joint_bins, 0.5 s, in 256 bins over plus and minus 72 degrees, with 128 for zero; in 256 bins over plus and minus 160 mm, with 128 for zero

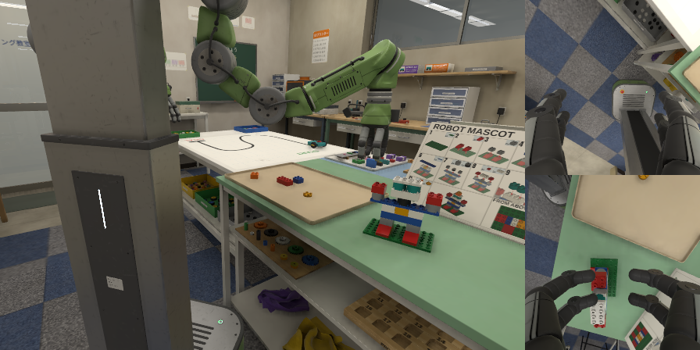R joints 78 -9 51 77 107 162 45, 163 -591 188, -1 -1 -100, 96 -28 0, 41, tips 18 -29 130, 18 28 131, -18 29 130, -18 -29 131. L joints 6 -45 92 70 70 -160 154, 397 230 242, 0 0 -100, 0 -100 0, 126, tips 18 74 147, 18 -74 147, -18 -74 147, -18 74 147. Torso joints 748. Base. Camera -630 -495 369, 92 25 -30, 27 -96 1

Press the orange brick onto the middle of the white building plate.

97 107 117 161 127 129 148 85 128 128 128 128 128 128 128 128 128 128 128 128 128 128 128 128 128 128 128 255 128 128 128 128 128 128 128 128 128 128 128 128 128 128 128 128
